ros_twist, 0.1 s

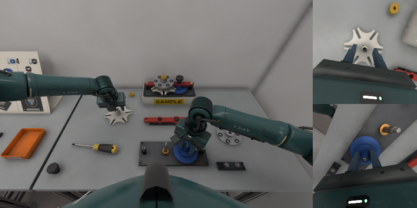R 369 -116 49, -7 6 -100, 62 78 0, 30. L 576 194 50, 35 4 -94, 11 -99 0, 48. Base. Head 0 46. Camera 110 0 561, 70 0 -72, 0 -100 0

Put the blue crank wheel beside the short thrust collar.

right_twist: {linear: {x: -0.001, y: 0.000, z: 0.035}, angular: {x: 0.00, y: 0.00, z: 0.00}}
right_gripper: {position: 0.030}
left_twist: {linear: {x: -0.001, y: 0.001, z: -0.066}, angular: {x: 0.00, y: 0.00, z: 0.00}}
left_gripper: {position: 0.048}
cmd_vel: {linear: {x: 0.000, y: 0.000}, angular: {z: 0.00}}
head: {pan: 0.00, tilt: 0.00}
